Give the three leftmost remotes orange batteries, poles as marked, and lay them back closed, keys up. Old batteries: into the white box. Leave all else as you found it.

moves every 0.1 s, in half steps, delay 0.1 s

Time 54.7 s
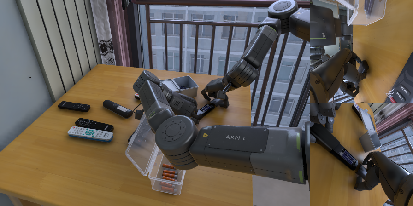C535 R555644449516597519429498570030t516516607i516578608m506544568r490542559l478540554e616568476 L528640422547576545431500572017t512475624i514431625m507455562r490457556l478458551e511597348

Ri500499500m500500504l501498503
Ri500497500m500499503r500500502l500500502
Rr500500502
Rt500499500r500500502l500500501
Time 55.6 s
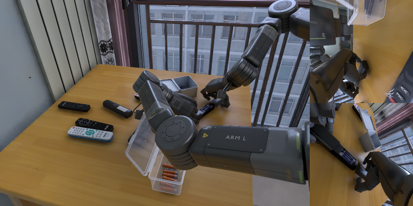C535 R555643449516597518428499570031t516514607i516578607m506543574r490541565l479538559e616567476 L528640422547576545431500572017t512475624i514431625m507455562r490457556l478458551e511597348

R492448490490466497500t499494510i499505510e537460508
R489454487486450496500t499496508i500506509e553468512
R488458484485442494500t499499503e553476510
R486460482485438494500t500499501e548478507
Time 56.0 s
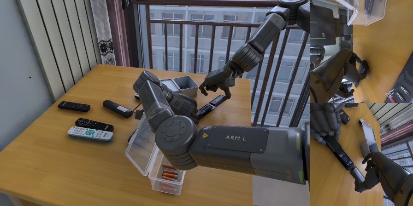C535 R553633447514598516413505549040t515509617i515585618m506543574r490541565l478539559e623561478 L528640422547576545431500572017t512475624i514431625m507455562r490457556l478458551e511597348

R486466482486436492500e540478505
R486474482486438490500
R484480481489438489500
R484490481491438487500
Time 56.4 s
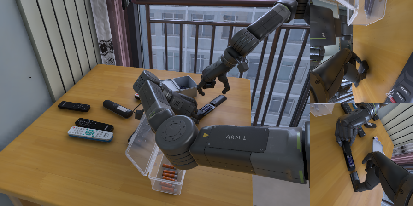C535 R550627443514598512401514506041t515508617i515585619m506543574r490541565l478539559e631556479 L528640422547576545431500572017t512475624i514431625m507455562r490457556l478458551e511597348

R484498481492436485500
R485506479494438484500
R485510479496438484500
R485516477498438485500e447510488
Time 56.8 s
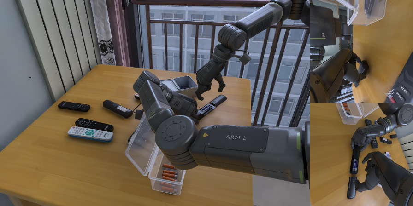C535 R547627439520597516413525458041t515508617i515585619m506543574r490541565l478539559e625557478 L528640422547576545431500572017t512475624i514431625m507455562r490457556l478458551e511597348

R485518479498440485500
R488512482499452487500 L502508499
R494506490500474494500
hold
